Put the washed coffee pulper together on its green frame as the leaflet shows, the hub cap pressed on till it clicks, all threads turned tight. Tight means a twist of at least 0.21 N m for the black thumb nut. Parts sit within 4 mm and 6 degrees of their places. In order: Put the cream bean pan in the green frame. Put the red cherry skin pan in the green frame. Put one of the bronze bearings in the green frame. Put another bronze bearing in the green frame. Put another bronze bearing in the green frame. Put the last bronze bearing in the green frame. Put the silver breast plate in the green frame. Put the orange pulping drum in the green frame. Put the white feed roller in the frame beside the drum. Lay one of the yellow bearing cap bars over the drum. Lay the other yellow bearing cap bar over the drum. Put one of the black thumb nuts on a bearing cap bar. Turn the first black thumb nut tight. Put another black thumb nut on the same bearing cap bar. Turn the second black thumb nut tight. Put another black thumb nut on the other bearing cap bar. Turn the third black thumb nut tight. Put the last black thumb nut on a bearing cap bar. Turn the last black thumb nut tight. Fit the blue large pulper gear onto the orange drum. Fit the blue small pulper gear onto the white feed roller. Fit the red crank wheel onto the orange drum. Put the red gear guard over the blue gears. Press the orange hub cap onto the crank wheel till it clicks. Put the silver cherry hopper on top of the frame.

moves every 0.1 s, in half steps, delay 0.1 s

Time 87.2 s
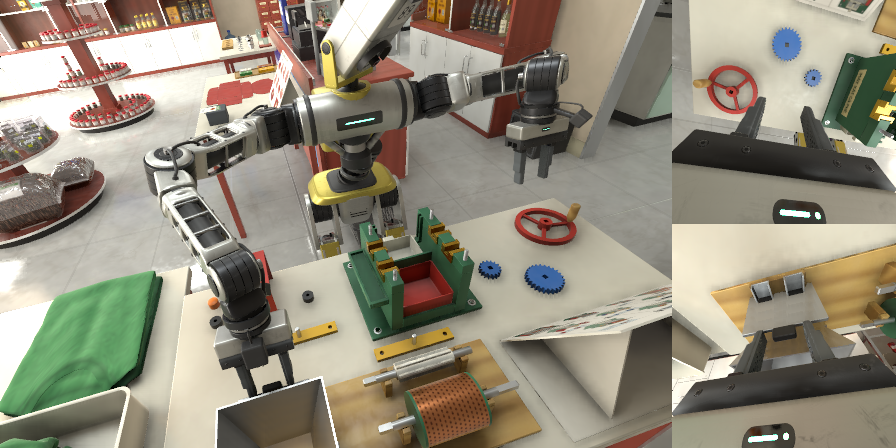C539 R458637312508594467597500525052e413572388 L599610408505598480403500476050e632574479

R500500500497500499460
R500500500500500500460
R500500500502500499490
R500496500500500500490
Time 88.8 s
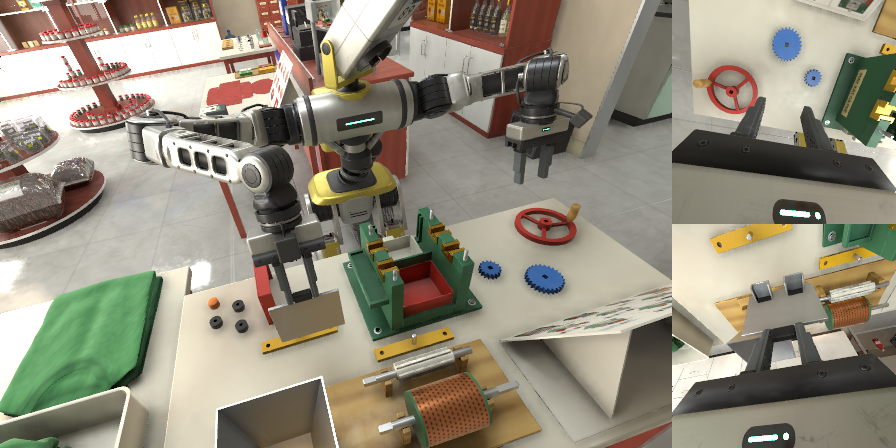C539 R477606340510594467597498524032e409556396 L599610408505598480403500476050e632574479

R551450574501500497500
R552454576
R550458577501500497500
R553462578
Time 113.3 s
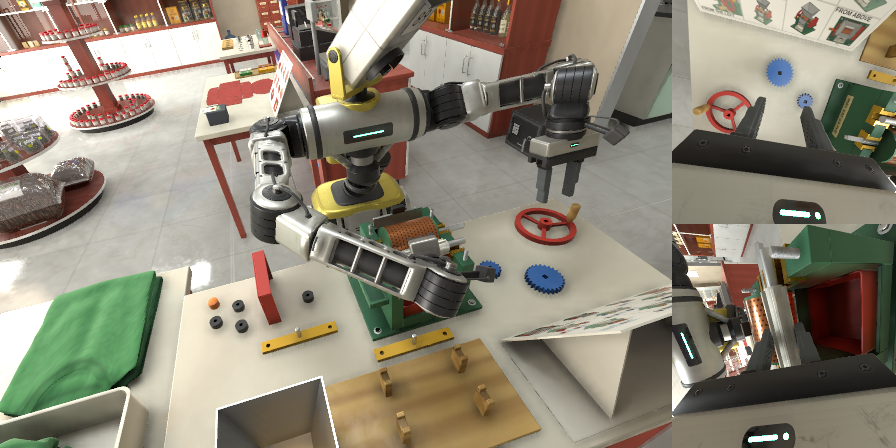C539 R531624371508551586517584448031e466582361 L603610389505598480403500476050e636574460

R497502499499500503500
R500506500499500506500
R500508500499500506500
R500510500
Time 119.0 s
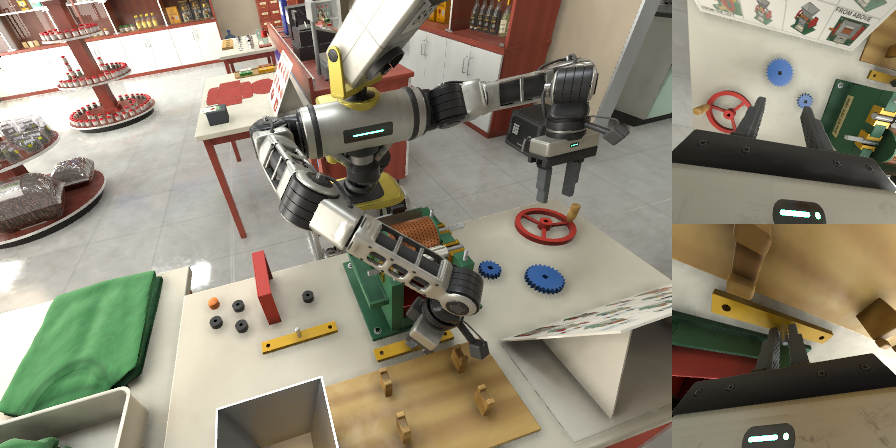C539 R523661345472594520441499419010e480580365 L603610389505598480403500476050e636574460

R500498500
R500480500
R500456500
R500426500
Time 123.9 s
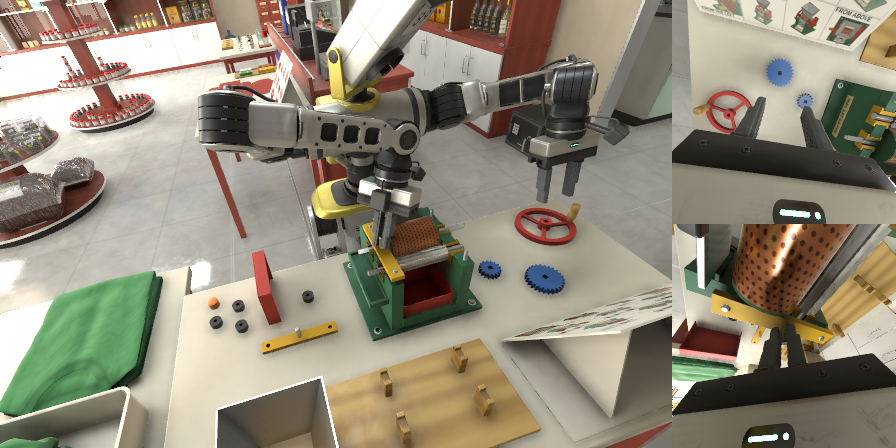C539 R510618373480594471582500442010e455545370 L603610389505598480403500476050e636574460

R500510500
R500510500
R498510501
R498506501
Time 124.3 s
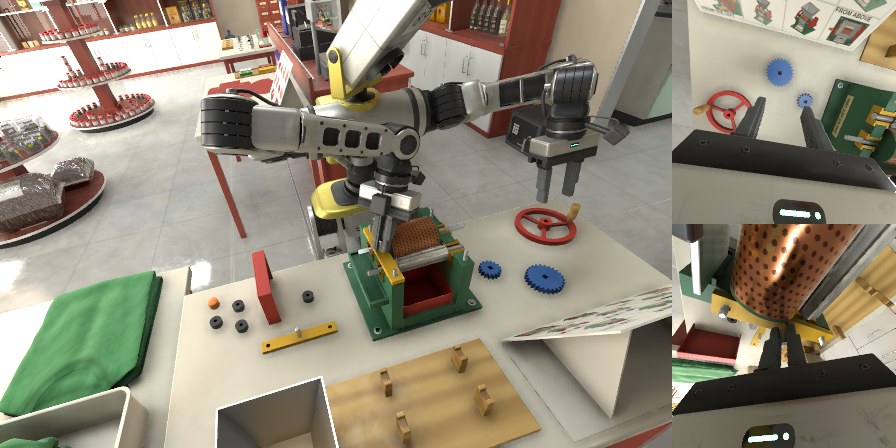C539 R510620373480594471582500442010e456545369 L603610389505598480403500476050e636574460

hold
hold
R500498500
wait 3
R500500500500500500525
hold
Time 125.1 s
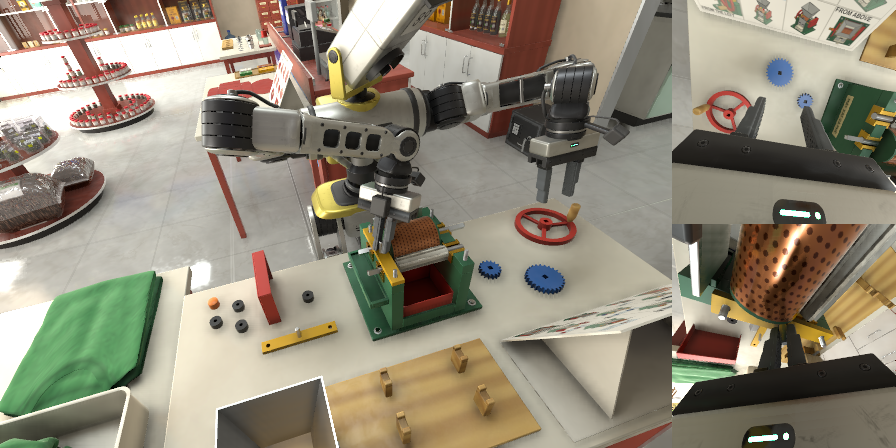C539 R510621373480594471582500442012e456546369 L603610389505598480403500476050e636574460

hold
hold
R500498500
R503484505
R507468510
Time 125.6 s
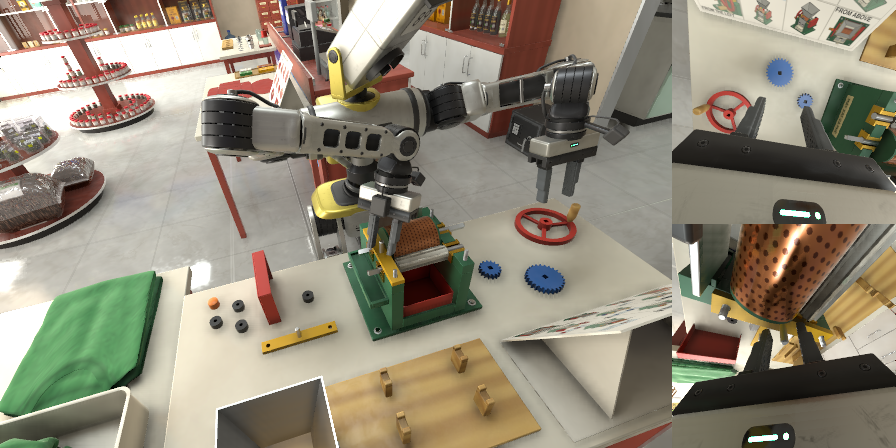C539 R510620373480594471582500442035e456546369 L603610389505598480403500476050e636574460

R497456507502494499500
R483450497504488499500
R462446486509480499500
R448448479511474498500
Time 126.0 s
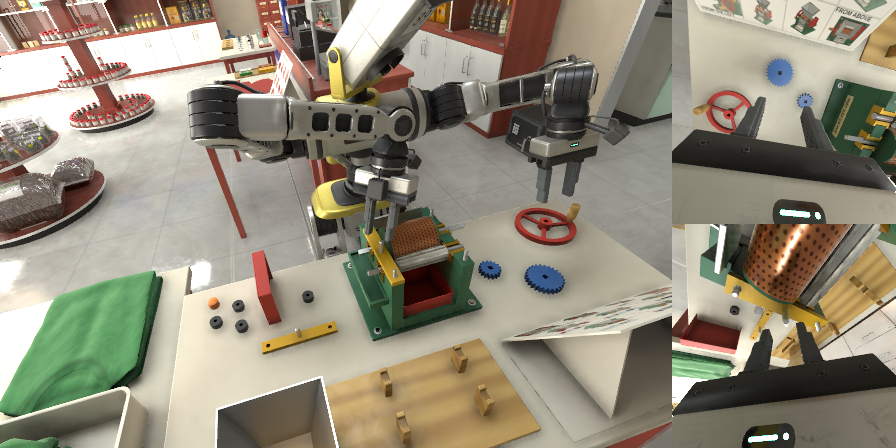C539 R508610373482595472585501448035e452543371 L603610389505598480403500476050e636574460

R443466475512472497500
R442492473512472500500
R442528473512472500500e421538506
R441556472513472498500
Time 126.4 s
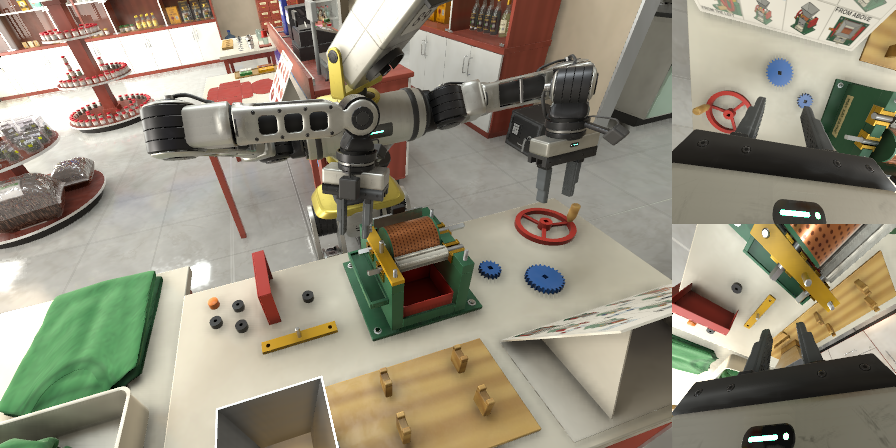C539 R496605368490597478595503468035e432546372 L603610389505598480403500476050e636574460

R442574473512472500500
R446584476511474498500
R447586477511474498500
R444586477511472498500
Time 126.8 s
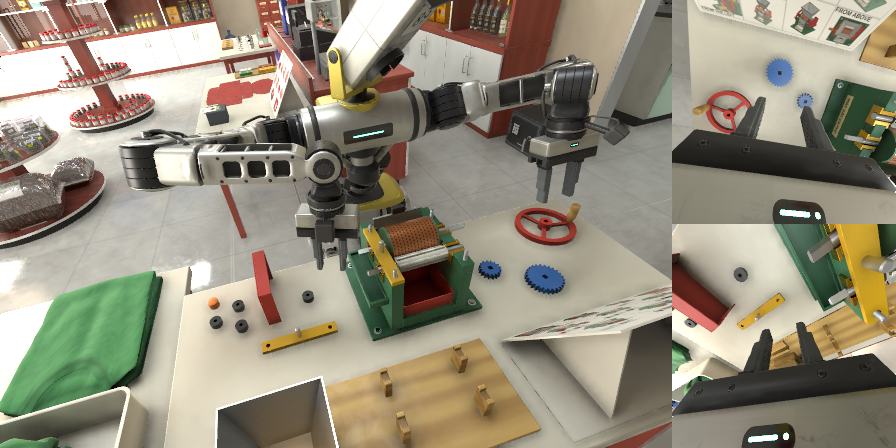C539 R483622362495599486599503488035e416559374 L603610389505598480403500476050e636575460

R443584475511472498500e450546526
R443582475511472498500
R443576475511472498500
R444570477512474500500
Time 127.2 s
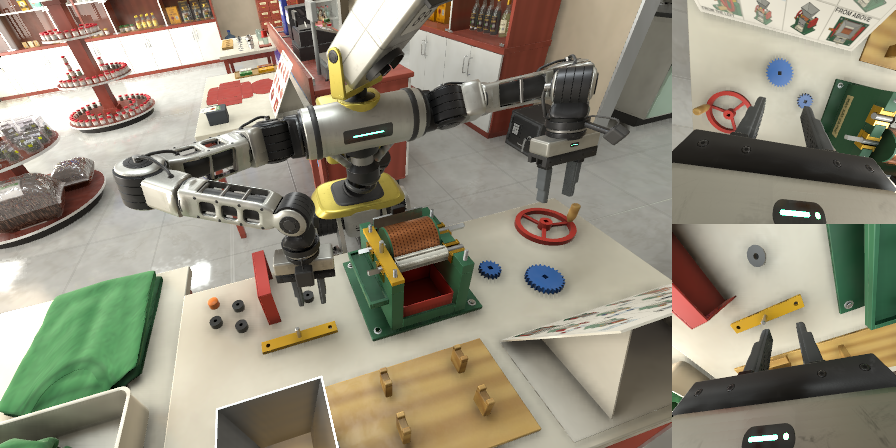C539 R469643356499600495599501513035e402573380 L603610389505598480403500476050e636574460

R454554480509478499500
R467538486506482498500
R480520491
hold
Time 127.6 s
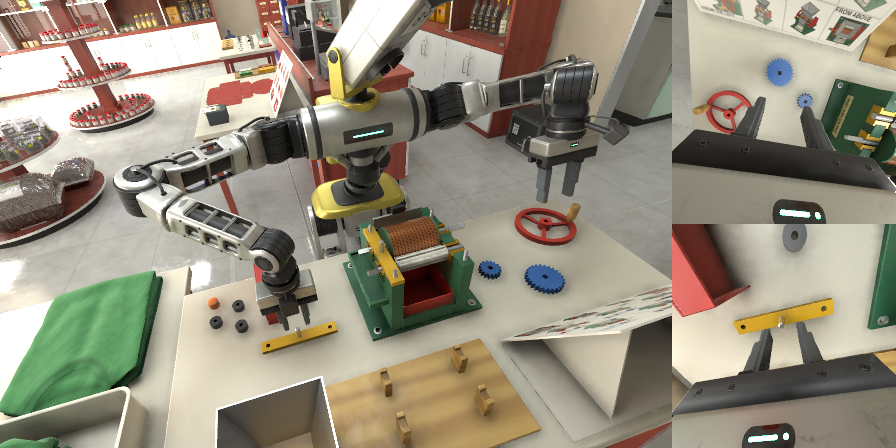C539 R462651353501600500597499525035e399577383 L603610389505598480403500476050e636574460

hold
hold
hold
R501514502
R501528502
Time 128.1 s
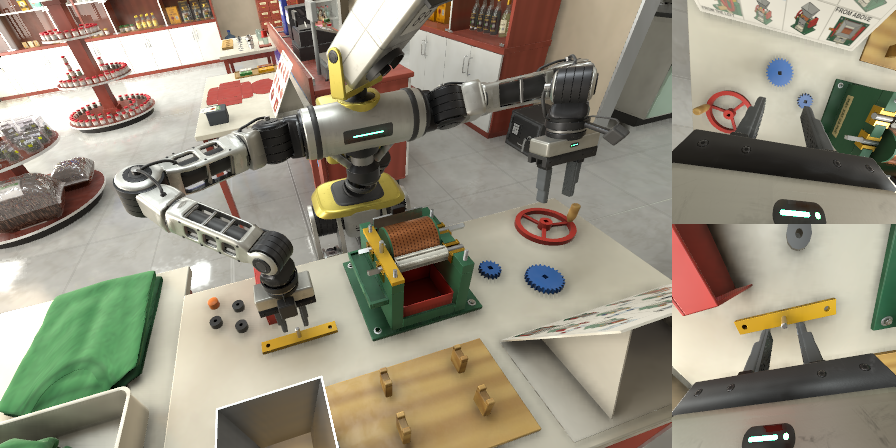C539 R461652352501600500597500525035e399577383 L603610389505598480403500476050e636574460

R500532500501498502500
R500530500
R501528502500500500500
R500522500
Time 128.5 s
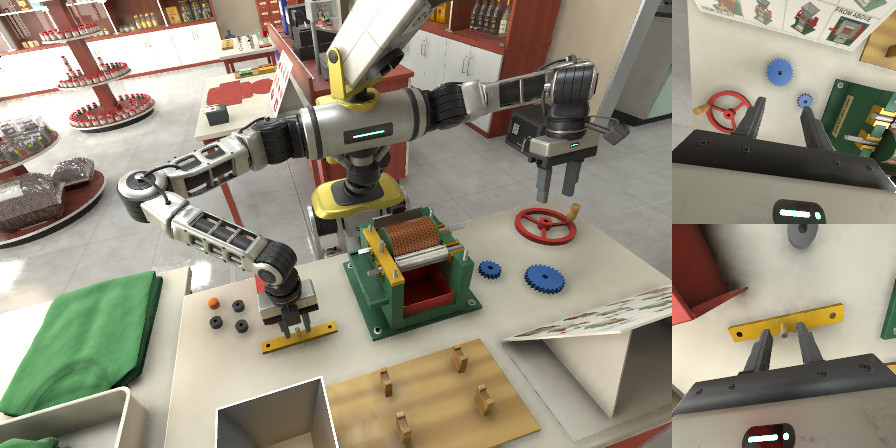C539 R462660353500600500597500526035e400580382 L603610389505598480403500476050e636574460

R500512500
hold
hold
R500500500500500500466
hold
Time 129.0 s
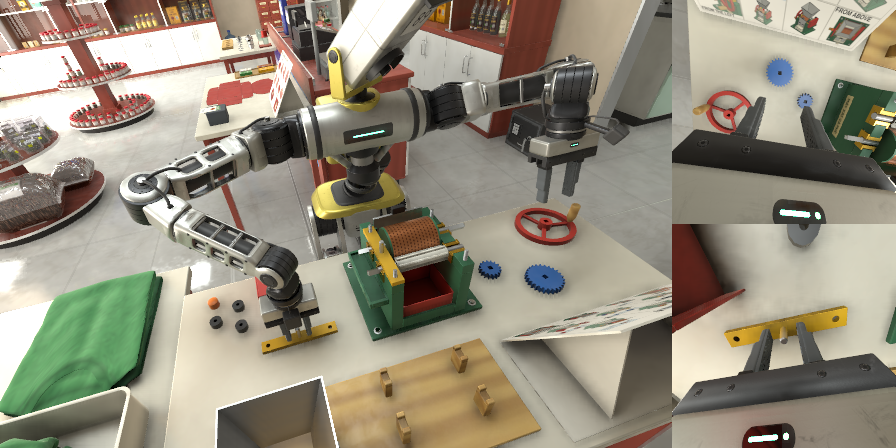C539 R462661353500600500597500526035e401581382 L603610389505598480403500476050e636574460

hold
hold
R500496500
R500478500
R503454501500502500500
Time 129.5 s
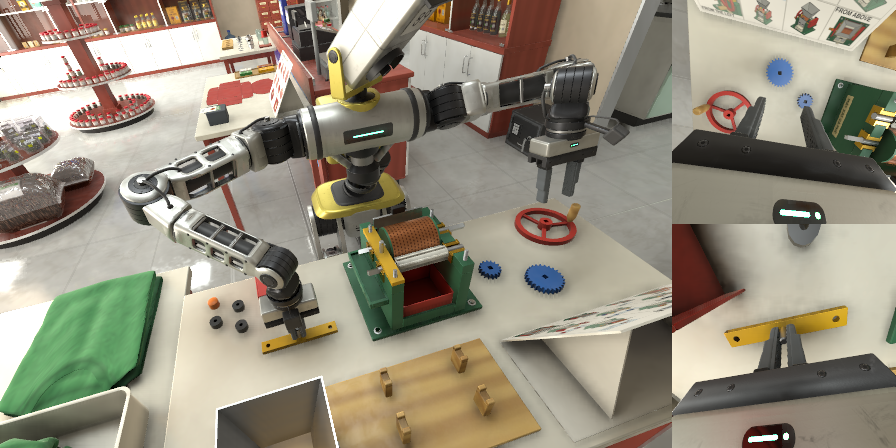C539 R461661353500600500597500526010e400580382 L603610389505598480403500476050e636574460

R518428505500508500500e503468501
R533410510500516500500
R539402513500520500500
R540400514500522500500
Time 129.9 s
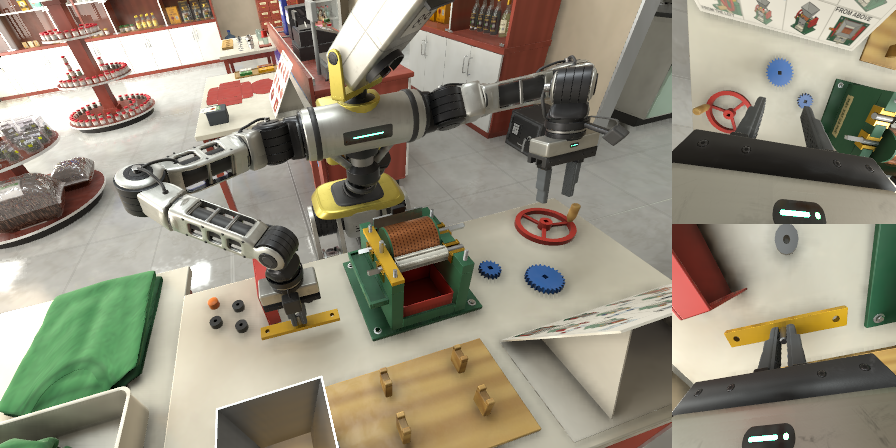C539 R466644354500600500599500517010e401573381 L603610389505598480403500476050e636575460

R541402516500522500500
R543402515500522500500
R543402515500522500500e532448486
R543404515500522500500e536444489
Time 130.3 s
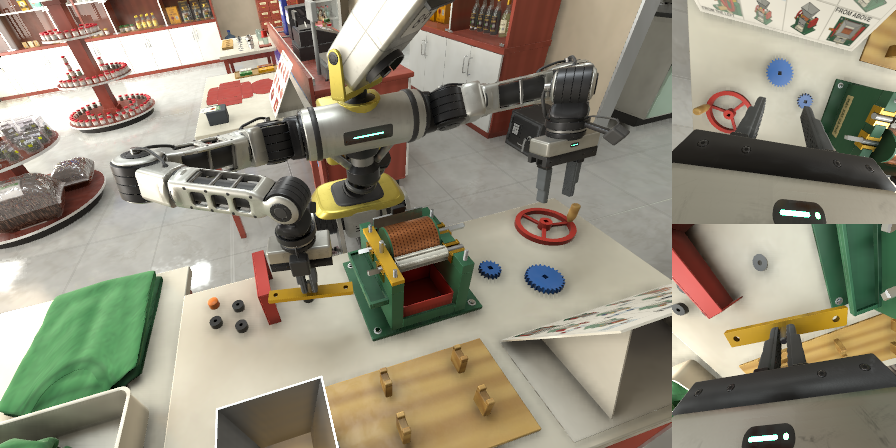C539 R475623358500600500600500500010e407563379 L603610389505598480403500476050e636575460

R546406515500524500500e538446489
R551408517500526500500e544448490
R558412519500530500500e552444492
R565420522500532500500e558446493
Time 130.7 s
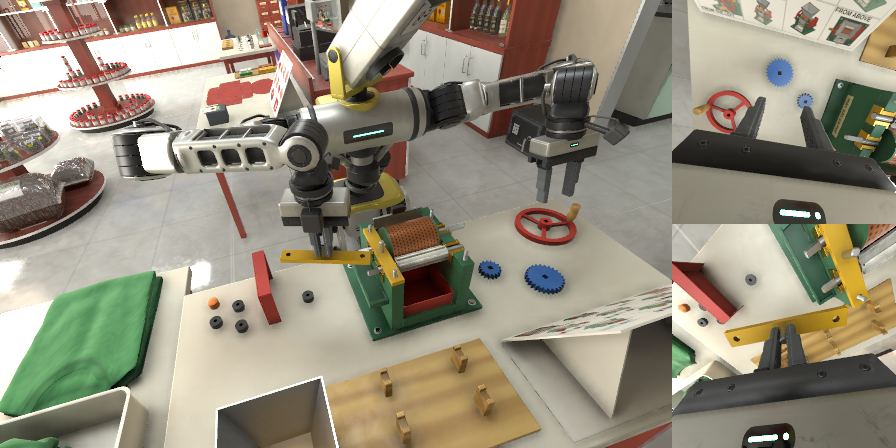C539 R484604361500600500599500484010e414554377 L603610389505598480403500476050e636574460

R567432523499534498500e562448496
R570446523499536498500e564452499
R570456523500538500500e566456502
R570462523500536500500e565460505
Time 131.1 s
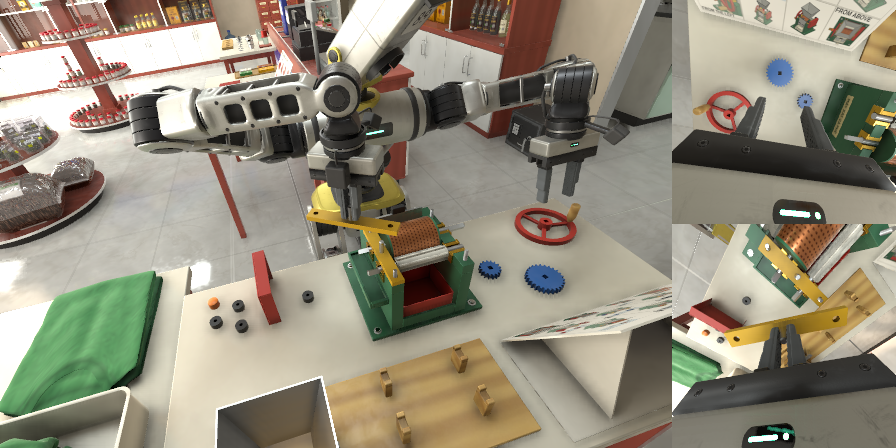C539 R499589366500600500591500459010e428543376 L603610389505598480403500476050e636574460

R570472523499536498500e564466506
R569484525499536498500e564472506
R569498525500536500500e565478508
R570514523500538500500e566484507
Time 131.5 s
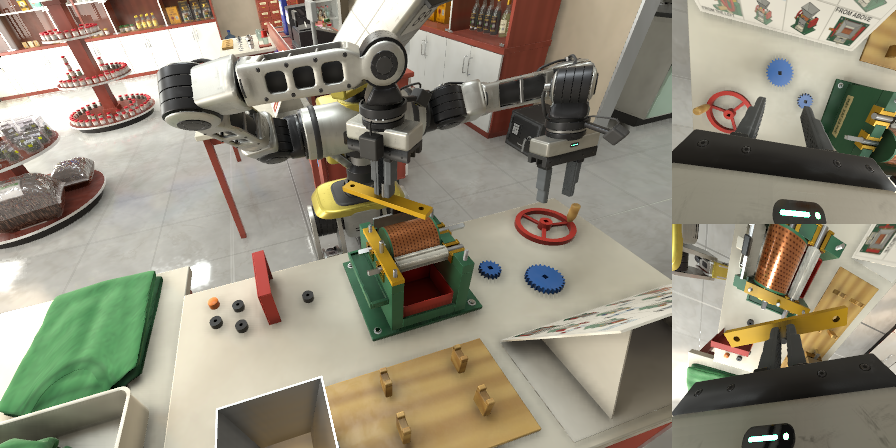C539 R516584372500600500573500432010e447534378 L603610389505598480403500476050e636574460

R570532523500538500500e565490505
R569548525499536498500e566496502
R566564524499534498500e565506501
R562576522500534500500e568514501
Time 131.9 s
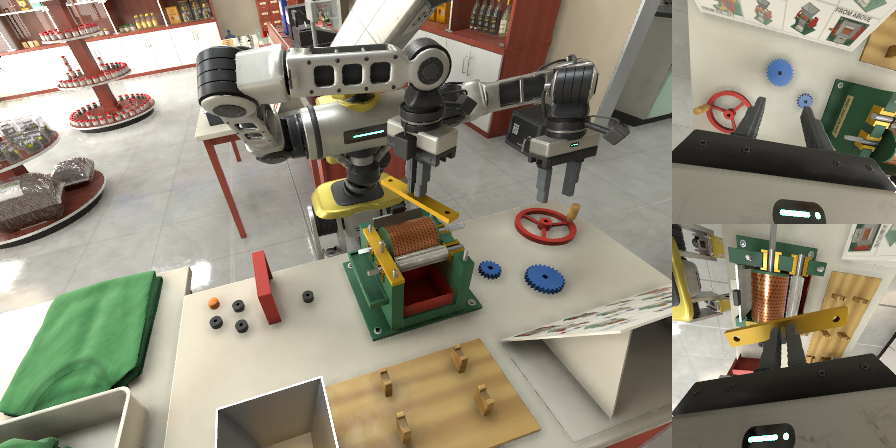C539 R530590377499600500554500416010e458533378 L603610389505598480403500476050e636574460

R561578520502532499500e568518501
R556574521500530500500
R543558515499524498500
R528540510499514498500
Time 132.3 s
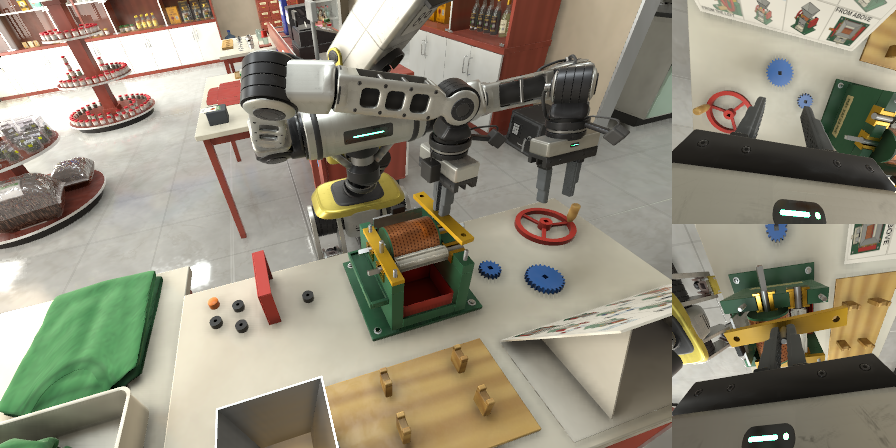C539 R543607382499600500532500405010e473536379 L603610389505598480403500476050e636574460

R512518504500508500500
R504504502
hold
hold
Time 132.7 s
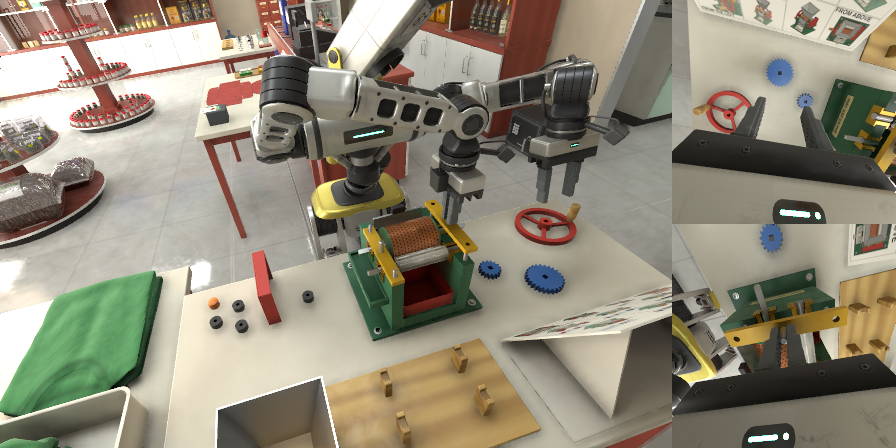C539 R547613383499600500524500403010e478538379 L603610389505598480403500476050e636574460

R500500500
R500504500501498497500
R499508498
R499510498
R500510500
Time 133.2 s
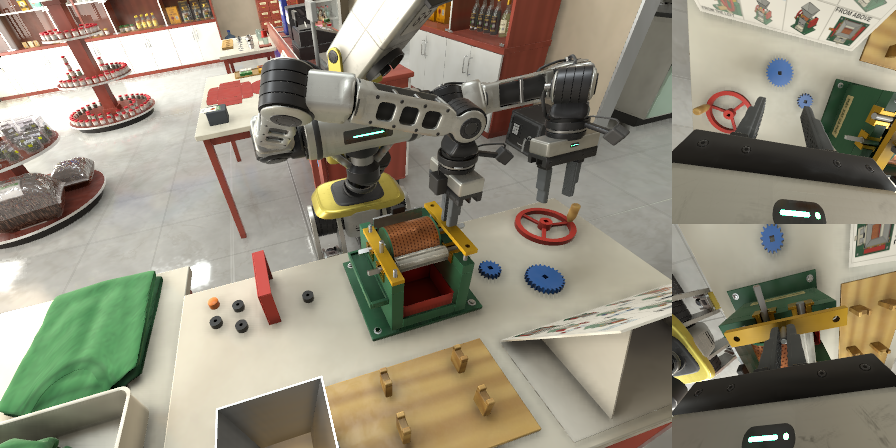C539 R547615383501600500525500403010e478539378 L603610389505598480403500476050e636574460

R500510500
R500510500
R498510501
R498508501
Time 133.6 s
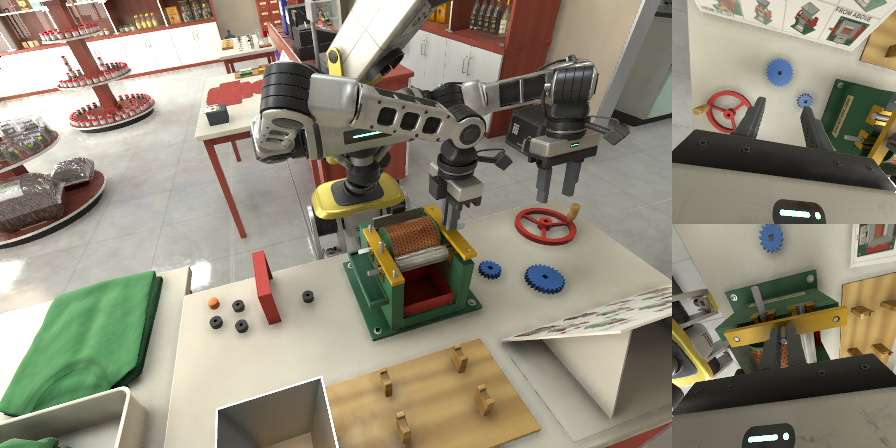C539 R547617383501600500525500403010e478540378 L603610389505598480403500476050e636574460

R500508500
R502510499
R500510500
R500508500
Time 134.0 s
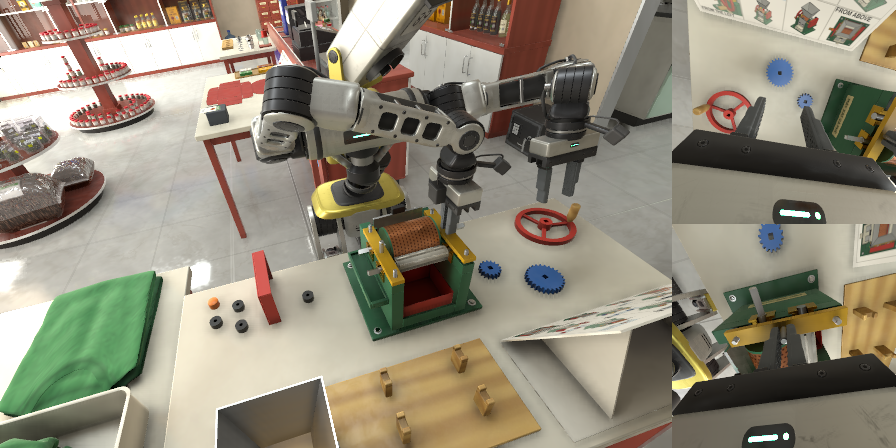C539 R547620383501600500525500403010e479541377 L603610389505598480403500476050e636574460

R500508500
R500506500
hold
hold
R500498500
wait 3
R500500500500500500537
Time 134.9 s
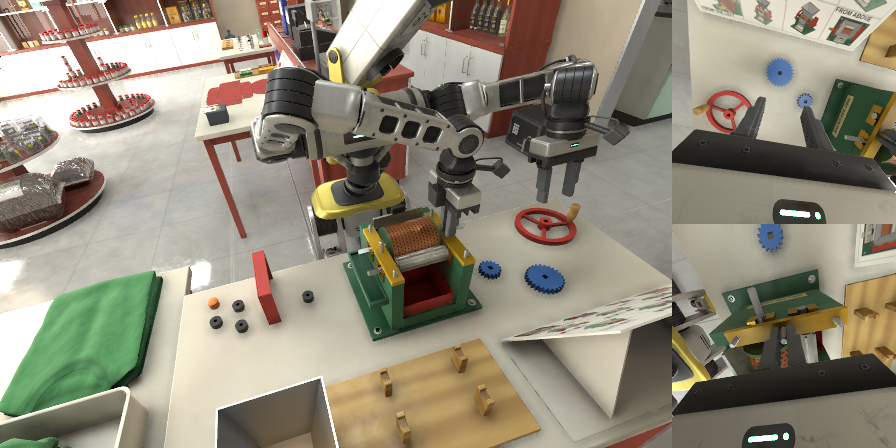C539 R547621383501600500525500403010e479542377 L603610389505598480403500476050e636574460

hold
hold
hold
R500494500
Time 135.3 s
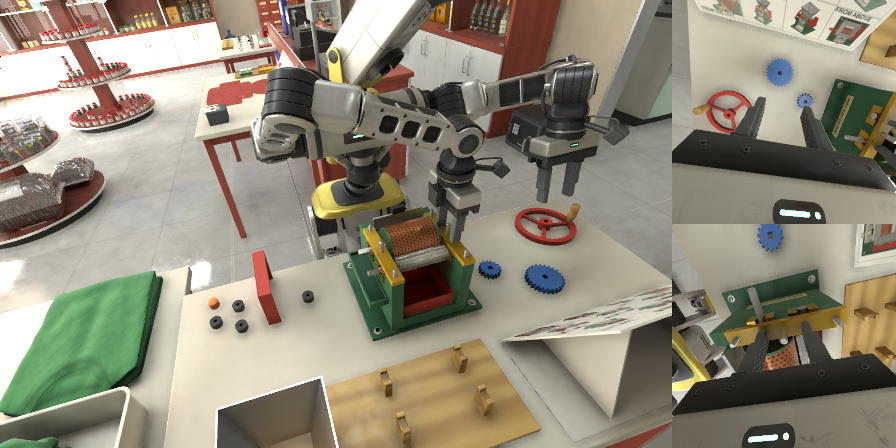C539 R547621383501600500525500403047e479542377 L603610389505598480403500476050e636574460

R500478500
R496462501500498500500
R481456500500494500500
R461454499500488500500
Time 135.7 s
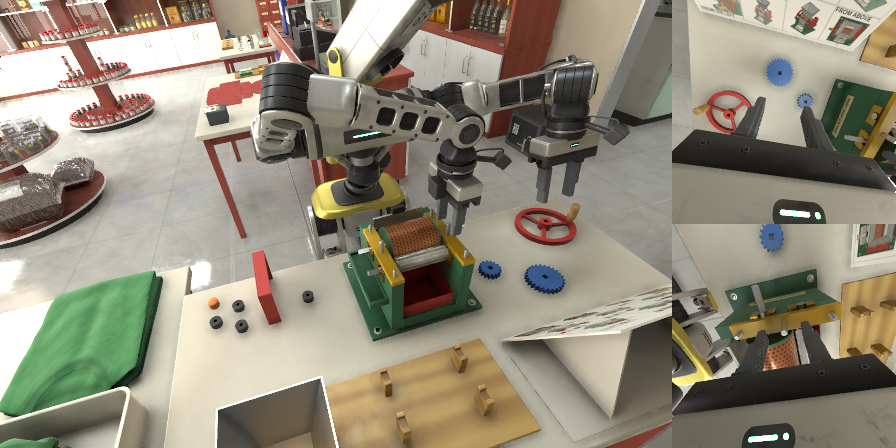C539 R546614383501600500527500404047e476539378 L603610389505598480403500476050e636574460

R438450497500482500500
R421452496500476500500
R410462497500472500500
R401476495501470502500e401494498
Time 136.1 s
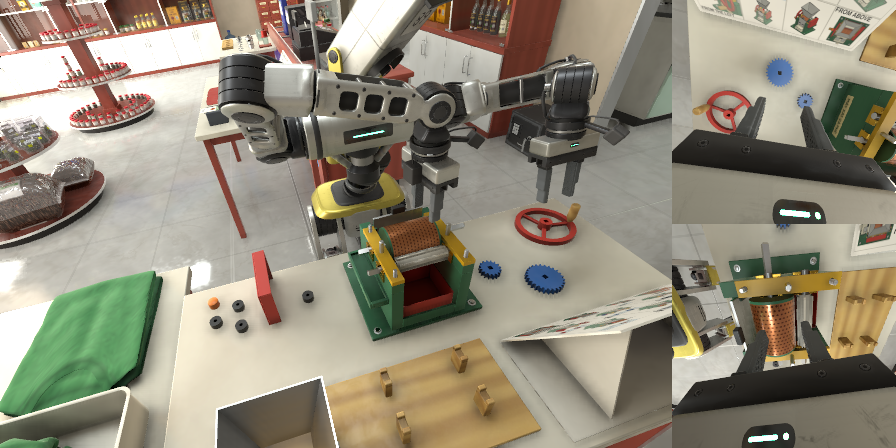C539 R529604382501600500543499410047e458535376 L603610389505598480403500476050e636574460

R399494495501470502500e400504501
R400514496501470502500e401518498
R401532495501470502500e405528497
R406544495499472503500
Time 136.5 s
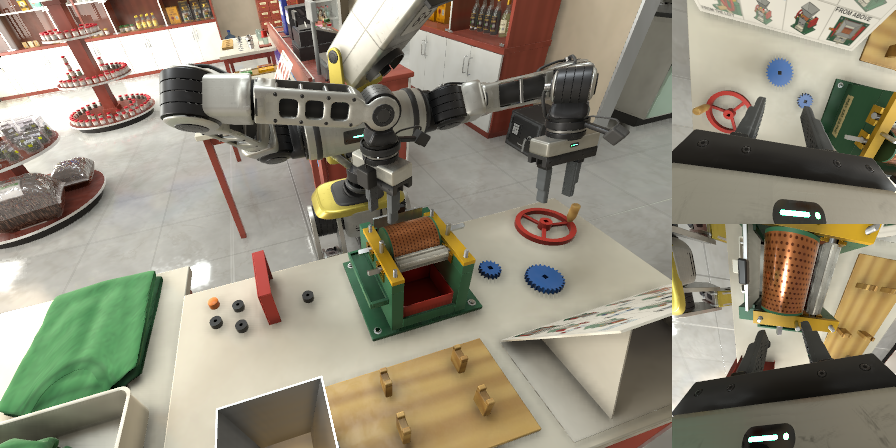C539 R510605381501600500561500420047e441537376 L603610389505598480403500476050e636575460

R413554495498474501500
R420562495500476500500
R425570491501476502500
R431576490501478502500
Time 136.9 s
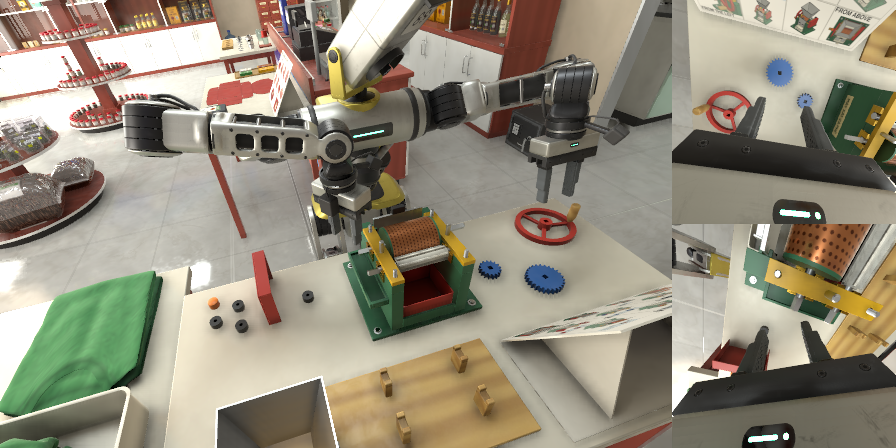C539 R489620379501600500577500436047e418549377 L603610389505598480403500476050e636574460

R439580490498480501500e447548511
R443580489498482501500e454546513
R446578494501484502500e458548513
R450576499500486500500e462548515
